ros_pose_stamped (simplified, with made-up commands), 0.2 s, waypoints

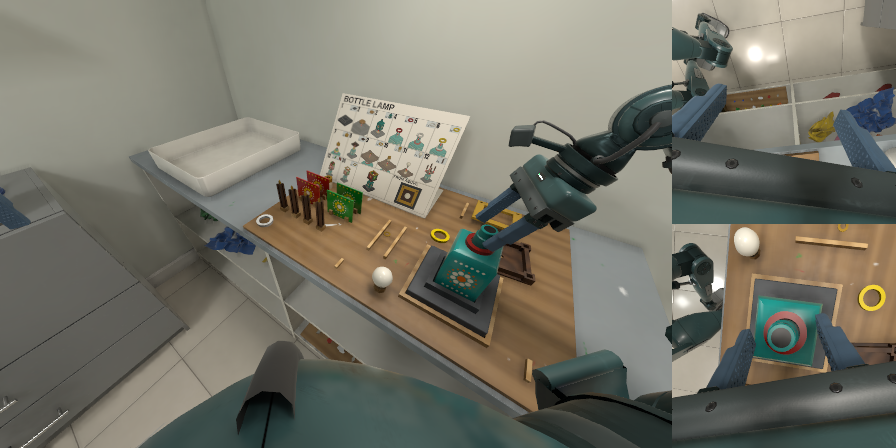R 330 -338 203, 19 35 -92, 88 -47 0, 63. L 379 358 266, -1 0 -100, 94 34 -1, 110. Base. Head -12 43. Camera 110 -17 476, 72 -15 -68, -21 -98 0
right_pose: {position: {x: 0.3295, y: -0.3381, z: 0.2031}, orientation: {x: -0.839, y: -0.504, z: -0.177, w: 0.104}}
right_gripper: {position: 0.0626}
left_pose: {position: {x: 0.3790, y: 0.3578, z: 0.2662}, orientation: {x: -0.574, y: -0.819, z: 0.004, w: 0.001}}
left_gripper: {position: 0.1100}
base: {forward: 0.0000, left: 0.0000, turn_left: 0.000}
head: {pan: -0.210, tilt: 0.749}

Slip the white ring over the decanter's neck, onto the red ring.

right_pose: {position: {x: 0.3380, y: -0.3422, z: 0.2234}, orientation: {x: -0.844, y: -0.507, z: -0.151, w: 0.088}}
left_pose: {position: {x: 0.3793, y: 0.3577, z: 0.2661}, orientation: {x: -0.574, y: -0.819, z: 0.004, w: 0.001}}
base: {forward: 0.0000, left: -0.0001, turn_left: 0.000}
head: {pan: -0.208, tilt: 0.749}
